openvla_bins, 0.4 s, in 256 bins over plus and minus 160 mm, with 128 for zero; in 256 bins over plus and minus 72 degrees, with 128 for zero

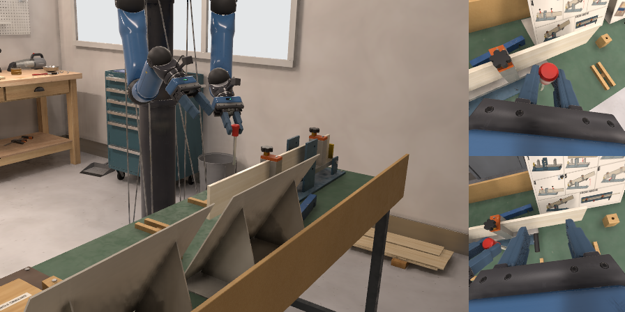R -97 -134 1496, 61 76 -23, -57 21 -79, 60. L 1 -87 1629, 25 82 -51, -93 7 -35, 27. Base. Camera 634, 3 -96 -28

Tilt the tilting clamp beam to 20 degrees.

128 128 128 128 128 128 163 128 128 128 128 128 128 46 127 129 128
